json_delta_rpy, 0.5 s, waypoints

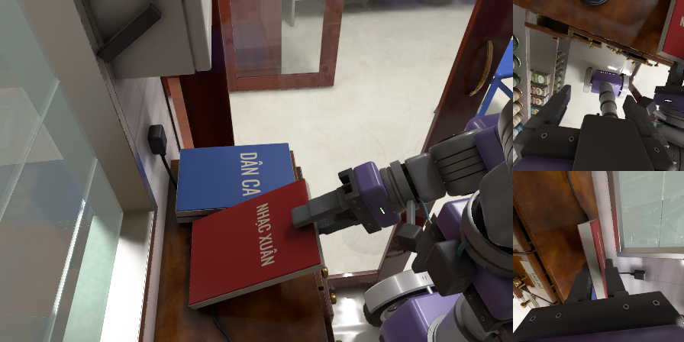R 490 -34 103, 88 -12 -47, 46 -6 88, 25. L 399 158 194, 0 0 -100, 0 -100 0, 94. Camera 608 289 595, -10 -66 -74, -98 20 -4

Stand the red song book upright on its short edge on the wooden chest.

{"right": {"position": {"x": 1.4, "y": 0.1, "z": 3.4}, "rotation": {"roll": 0.0, "pitch": 0.5, "yaw": 0.0}, "grip": 0.00}, "left": {"position": {"x": 0.0, "y": 0.1, "z": 0.0}}}
